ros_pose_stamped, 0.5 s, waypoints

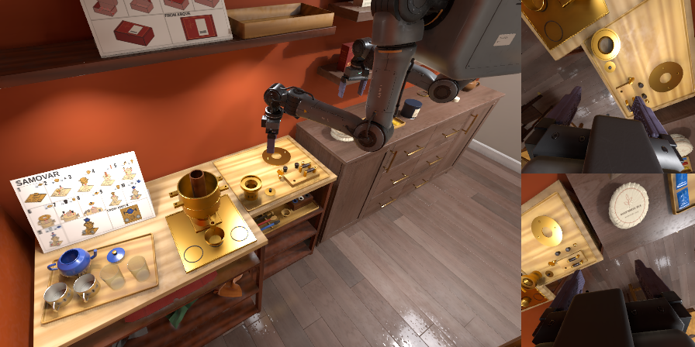R 464 1 1172, 0 0 -100, 0 -100 0, 94. L 280 451 1089, 0 1 -100, 91 -41 -1, 94. Base. Camera -565 763 1732, 71 -22 -67, -28 -96 3
right_pose: {position: {x: 0.4642, y: 0.0013, z: 1.1721}, orientation: {x: 1.000, y: 0.000, z: 0.000, w: 0.000}}
right_gripper: {position: 0.0940}
left_pose: {position: {x: 0.2802, y: 0.4509, z: 1.0892}, orientation: {x: -0.840, y: -0.542, z: -0.001, w: 0.004}}
left_gripper: {position: 0.0940}
base: {forward: 0.0000, left: 0.0000, turn_left: 0.000}

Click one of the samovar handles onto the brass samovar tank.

left_pose: {position: {x: 0.3157, y: 0.2933, z: 1.0872}, orientation: {x: -0.961, y: -0.275, z: 0.000, w: 0.000}}
base: {forward: 0.0000, left: 0.0002, turn_left: 0.000}
